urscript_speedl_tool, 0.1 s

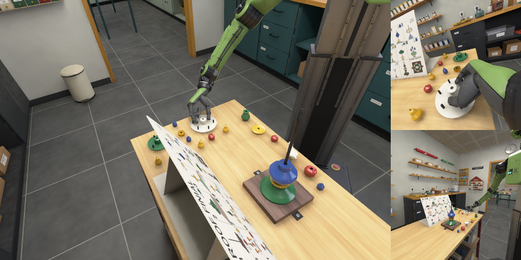R -18 607 734, 26 64 -72, -94 1 -34, 24, tips 15 19 124, 15 74 125, 6 43 75, -10 40 66. Camera 1403, -5 67 74, 100 8 0

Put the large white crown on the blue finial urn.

speedl(in_tool([0.007, 0.002, 0.004, 0.00, 0.00, 0.00]), a=5)
rq_move(208)
set_thumb([0.000, 0.000, 0.000])
set_index([0.000, 0.000, 0.000])
set_middle([0.000, 0.000, 0.000])
set_ring([0.000, 0.000, 0.000])
